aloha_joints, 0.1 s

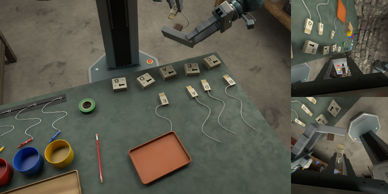R joints 102 3 -86 97 -58 72 -44, 408 197 227, -36 34 -87, -70 -72 1, 24. L joints 76 75 -83 117 -41 41 -140, 530 225 161, 18 -88 -43, 36 -35 87, 54. Torso joints 643. Camera 1198 -74 770, -58 11 -81, 19 98 -1
[1.322, 1.317, -1.454, 2.033, -0.715, 0.721, -2.441, 0.42, 1.772, 0.057, -1.496, 1.692, -1.005, 1.248, -0.765, 0.19, 0.643]

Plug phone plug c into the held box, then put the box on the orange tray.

[1.322, 1.316, -1.454, 2.034, -0.714, 0.720, -2.441, 0.35, 1.766, 0.036, -1.503, 1.656, -1.013, 1.242, -0.780, 0.00, 0.644]
